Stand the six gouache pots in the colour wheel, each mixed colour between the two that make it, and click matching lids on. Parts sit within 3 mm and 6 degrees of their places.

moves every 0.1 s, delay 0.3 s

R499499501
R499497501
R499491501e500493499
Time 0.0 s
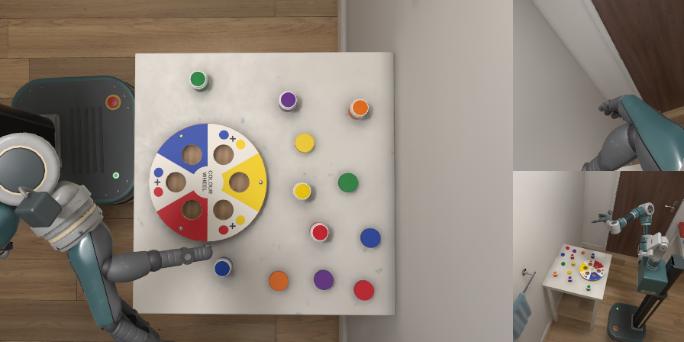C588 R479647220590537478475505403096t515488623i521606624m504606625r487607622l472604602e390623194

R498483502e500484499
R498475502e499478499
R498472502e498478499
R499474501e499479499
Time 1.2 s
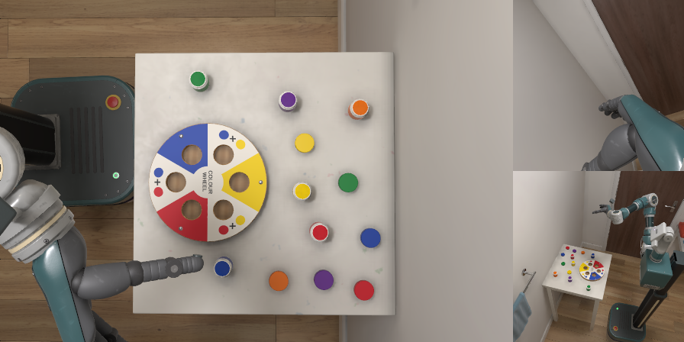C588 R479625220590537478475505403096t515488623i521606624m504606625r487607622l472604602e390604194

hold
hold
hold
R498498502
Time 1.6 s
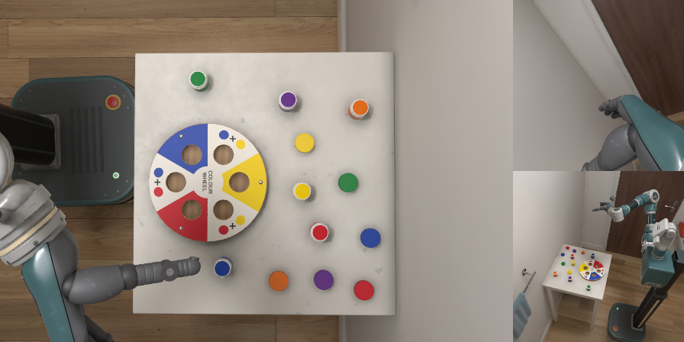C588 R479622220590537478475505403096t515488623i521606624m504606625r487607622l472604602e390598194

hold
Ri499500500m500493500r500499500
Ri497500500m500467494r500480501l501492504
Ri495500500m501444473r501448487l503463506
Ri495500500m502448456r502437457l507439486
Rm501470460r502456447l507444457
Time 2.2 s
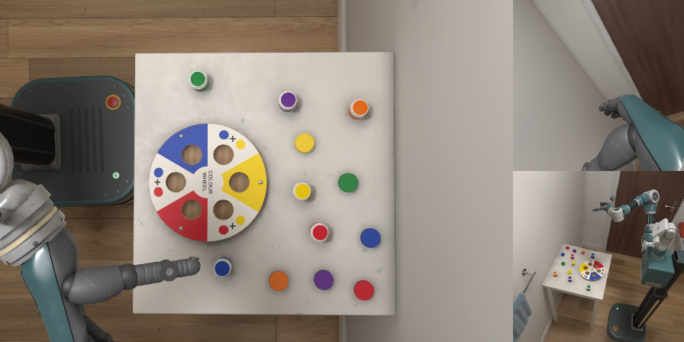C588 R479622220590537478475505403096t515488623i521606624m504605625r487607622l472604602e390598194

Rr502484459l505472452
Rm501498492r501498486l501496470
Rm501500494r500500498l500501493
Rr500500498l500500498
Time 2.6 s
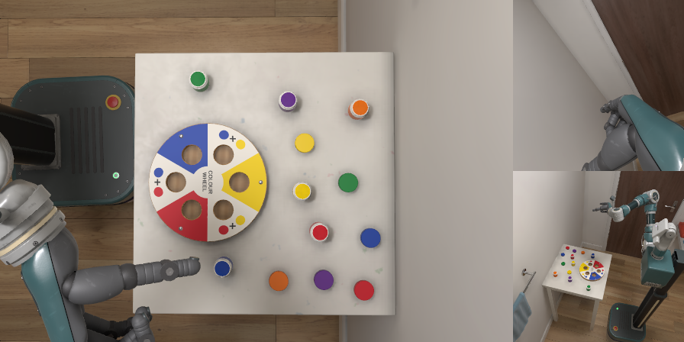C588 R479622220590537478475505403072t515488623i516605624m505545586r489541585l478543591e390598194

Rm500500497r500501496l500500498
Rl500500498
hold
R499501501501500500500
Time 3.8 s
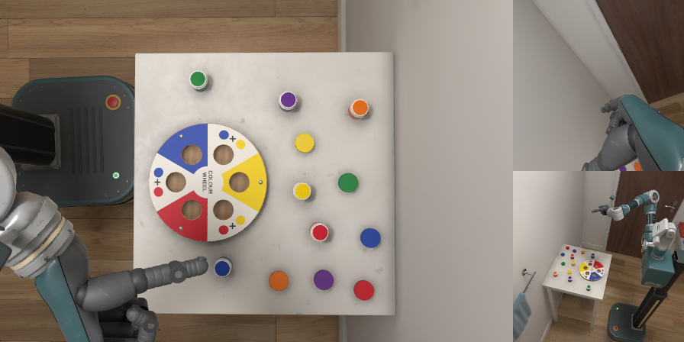C588 R481628219591538487477522405072t515488623i515605624m506544574r490540566l479539560e390600191

R504532509534499498500e492521479
R503532513539500498500e492524478
R503530516543501498500e491527477
R502527519547503498500e490530477
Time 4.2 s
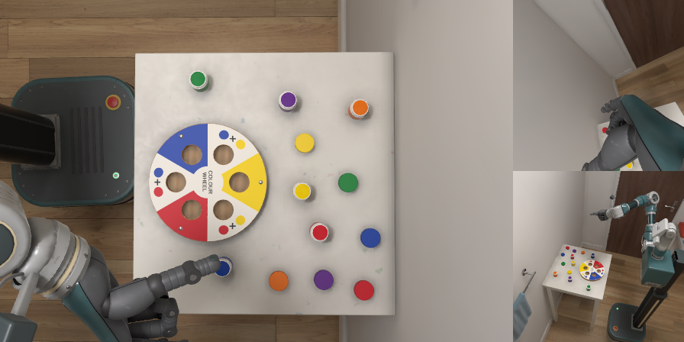C588 R484640221593538505481556419072t515488623i515605624m506544574r490540566l479539560e387605185

R501523522550504499500e490533477
R501517525554506500500e491536478
R501510525557508501500e491538479
R502503524560510502500e491541480
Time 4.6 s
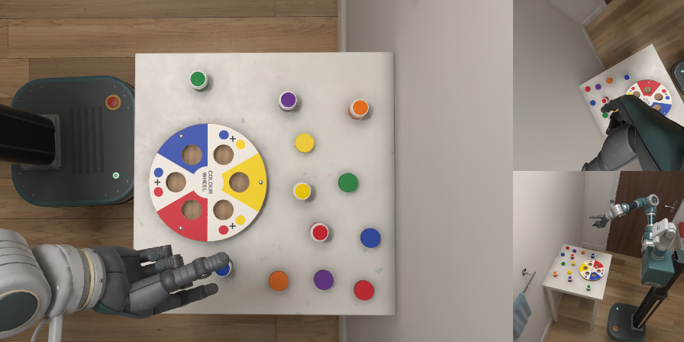C588 R485651228594526522482593467072t515488623i515605624m506544574r490540566l479539560e384615177

R503496521562511503500e492544481
R504490515564512505500e493547483
R506485508566512507500e494550485
R508483499567513508500e495551488
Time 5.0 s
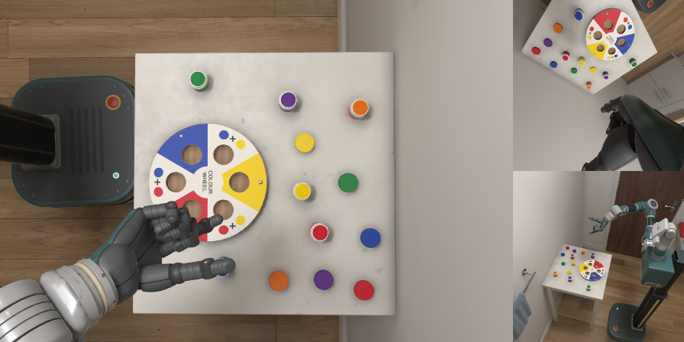C588 R487654237597509523481587546072t515488623i515605624m506544574r490540566l479539560e381628169

R509484490568513509500e496553491
R510486481568513510500
R512492473568513511500
R513499467567513511500
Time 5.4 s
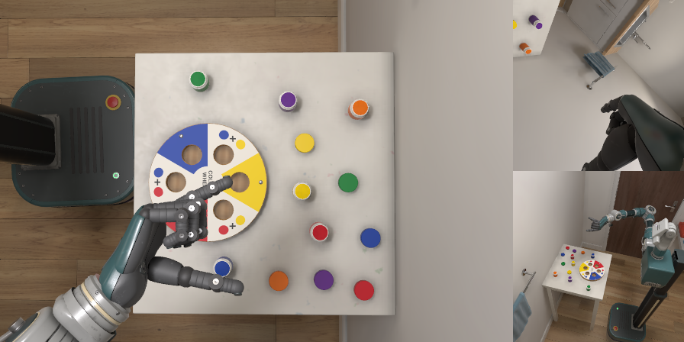C588 R490648238600503509490514599072t515488623i515605624m506544574r490540566l479539560e378645164

R513509463566513511500e501553503
R512519461564514511500e501549505
R510529461561515511500e503544508
R508538464558515511500e503544510
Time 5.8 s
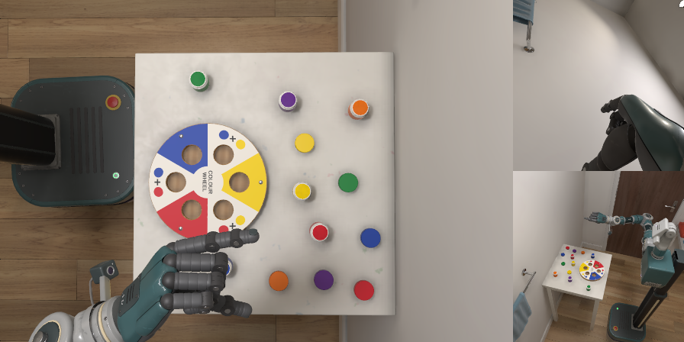C588 R495647226599516499512429569072t515488623i515605624m506544574r490540566l479539560e377664162

R505546468554515511500e503541512
R502552475551515511500e504538513
R499556482547515512500e505535514
R496557489543515512500e505532514
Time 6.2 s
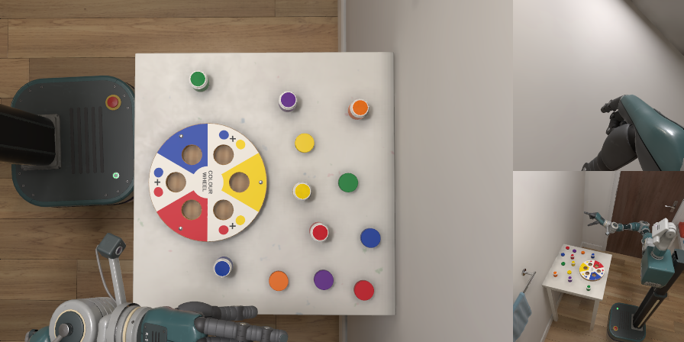C588 R499660210595532501532406489072t515488623i515605624m506544574r490540566l479539560e378682165

R493557494538515512500e505528514
R491554500533515512500e505524513
R489551504529514512500e505522513
R488545508525512511500e505519512
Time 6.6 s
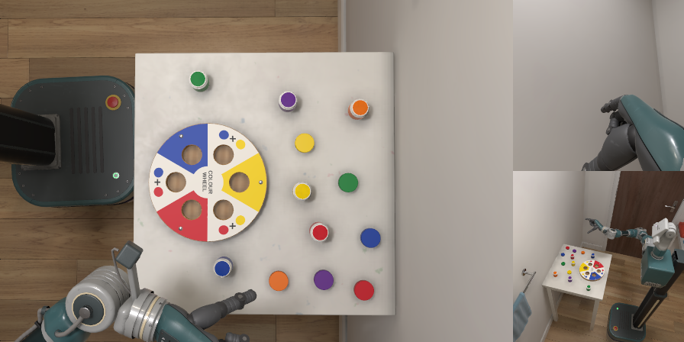C588 R498683203589544507536438430072t515488623i515605624m506544574r490540566l479539560e380697171

R487540510521511510500e504516511
R488533510518509509500e504513510
R489527510514508508500e503511508
R491521509511506507500e502509506
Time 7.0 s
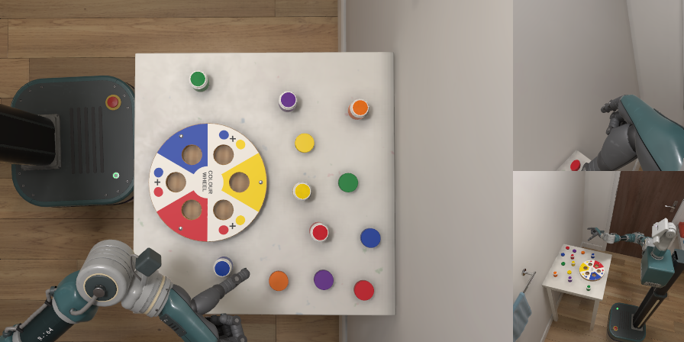C588 R494704205583554510527476407072t515488623i515605624m506544574r490540566l479539560e382706176

R493515508507504505500e502505505
R495509505504502503500e500503502
R497503502502501501500e500501501
R498500501e499500499
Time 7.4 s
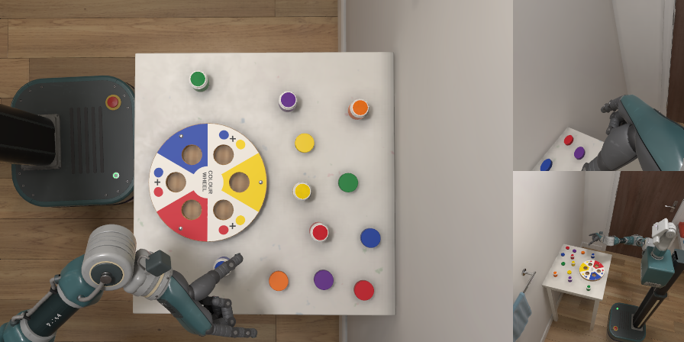C588 R490715208579561513519497402072t515488623i515605624m506544574r490540566l479539560e384711180

Re499498499
hold
hold
hold
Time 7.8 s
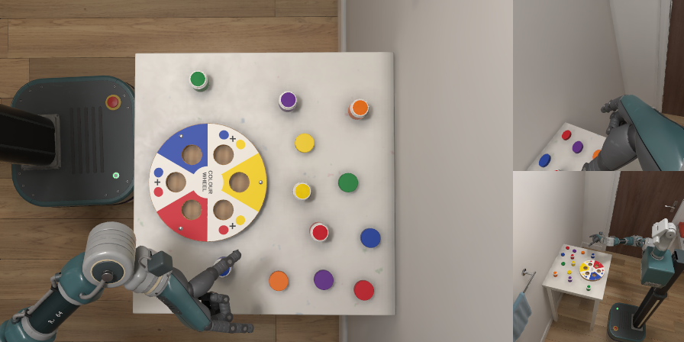C588 R489717209578561514517500401072t515488623i515605624m506544574r490540566l479539560e384712181

hold
R499499502
hold
R498498502
hold
R499499501
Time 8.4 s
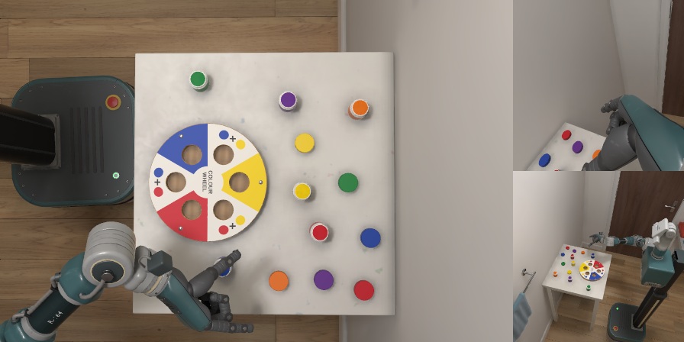C588 R489717209578561514517500402072t515488623i515605624m506544574r490540566l479539560e384712181

hold
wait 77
R492499503500501501500t500504501i500491502
R485499506499501502500t500509502i500485502
R477501510499500503500t500511501i500484501
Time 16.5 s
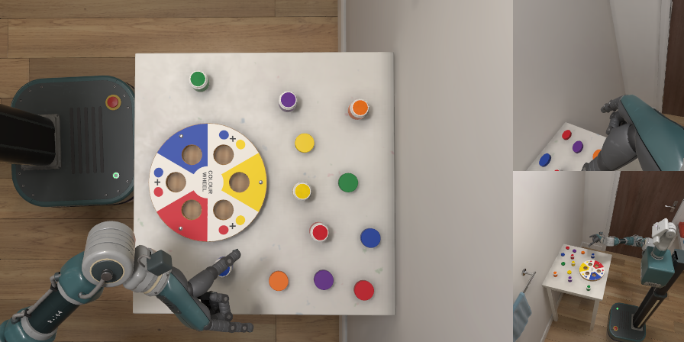C588 R489717209578561514517500402072t515488623i515605624m506544574r490540566l479539560e384712181

R474504511499500504500t500513500i500488500
R477513510499500504500t500511500i500496500e487499497
R482522507499500503500t500511500i500495500e486500498
R489529505t500513500i501484499m500500499r500500499l500500499e485503500
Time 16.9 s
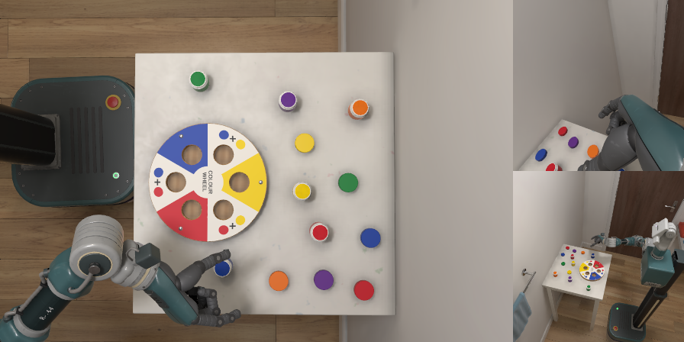C588 R482717212576564513517500401054t515498625i515590626m506544574r490540566l479539560e382712180

R493531504500500501500t500501500i500499500m500499500r500499500l500501500e486505502
R496531503t500506500i500494500m500500499e487506503
R497530502t500498500i499507500m500500501e488505503
R498524501
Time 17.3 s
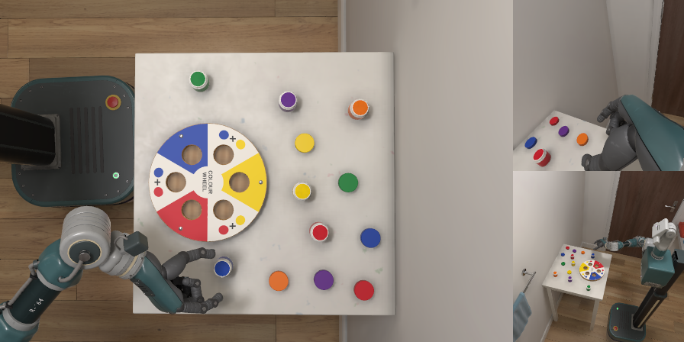C588 R476726214574567512517500401034t515512625i516578625m506544574r490540566l479539559e377713180

R499515501i500504500r500501500l500499500
R499507501
hold
hold
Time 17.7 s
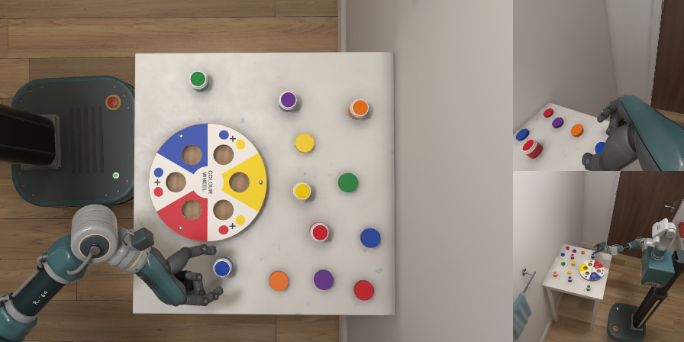C588 R475737214573567512517500401037t515511625i515583625m506543575r490540566l479540560e373715182

hold
R502517497501500500500t500505500i500495500
R504534494e493505504
R503543495501501501500i500495500e493507506
R501537498t500504500i500495500e495507506
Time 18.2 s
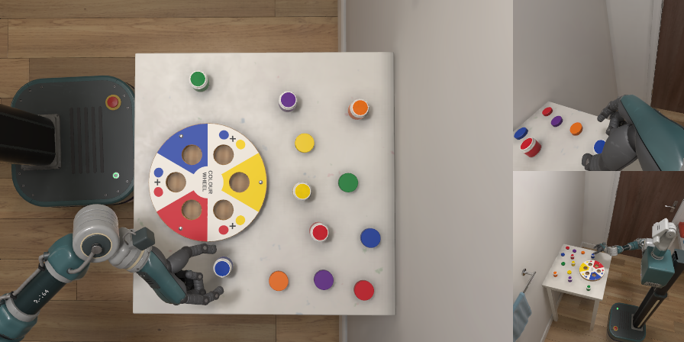C588 R475738214573567512517500401038t515511625i515583625m506543575r490540566l478539560e372716182

R500524500t500504500i500495500
R499513501i500495500
Rt500504500i500495500
Rt500504500i500495500
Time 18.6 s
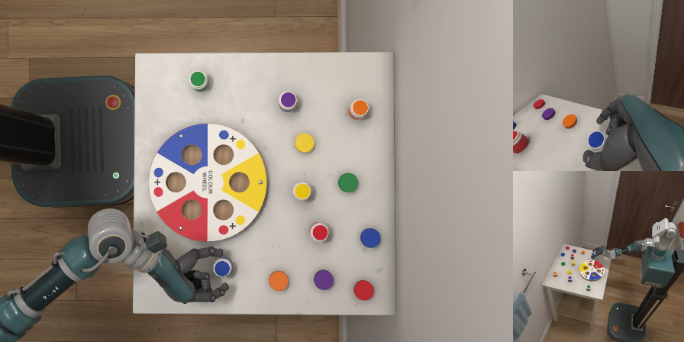C588 R477753212573567513516501401030t515515625i515578626m506543575r490540566l478539560e370719185

Rt500505500i500495500
Rt500505500i500494500
Rt499500500i500494500
Rt500506499i500494499m500500499r500500499
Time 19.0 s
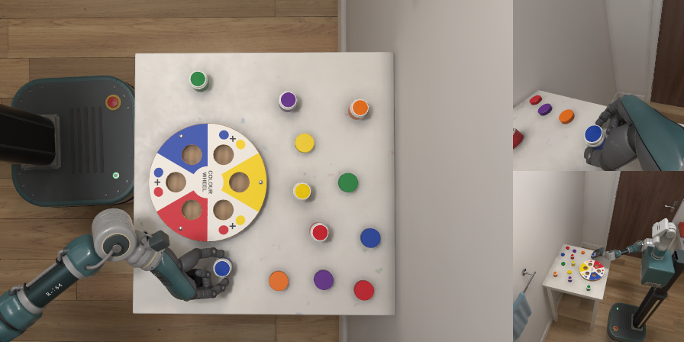C588 R477756212573567513516501401023t515520625i515572626m506543575r490540566l478539560e370720186

Rt501513497i502488497m500500497r500500497l501501498
R499497501t502520495i502484495
R499492501m500500497r500500497l501501497
R498485505500499500500t502520495i502482494m500500497r500500497l501500497
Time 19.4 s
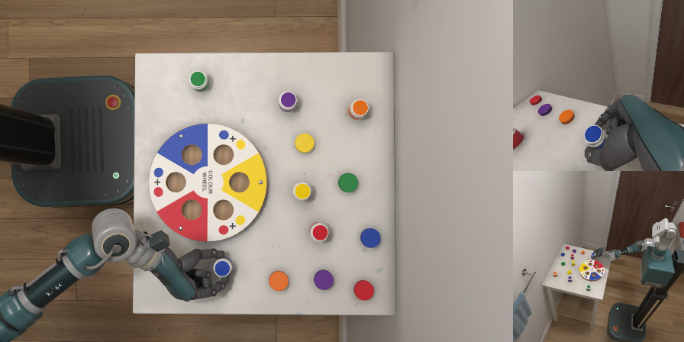C588 R477756212573567513516501401020t515521625i515568626m506543575r490540566l478539560e370720186

R496478513500497500500m500500497r500500497
R493477525500495500500m500500497r500500497l500500498
R489480538500493500500m500500497r500500497l500500498e504504504
R486488549501491500500e504509509
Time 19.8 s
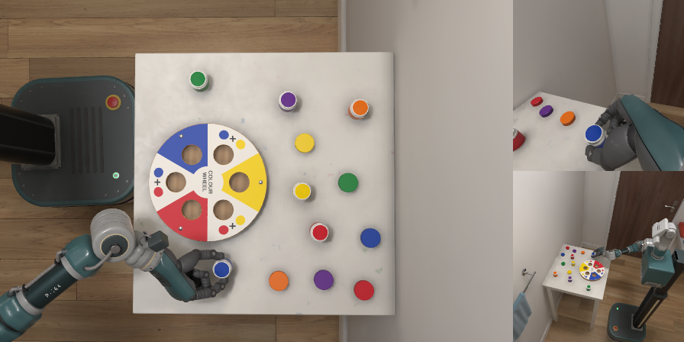C588 R477754213573567513516501401018t515523624i515568626m506544571r490540562l479540557e370719185

R485493554501490500500t501517496m500500497r500501497l500501498e504513513
R484497557501489500500e503517518
R484499557500489500500m500500497l500501498e504518520
R484500555500489500500e504517521
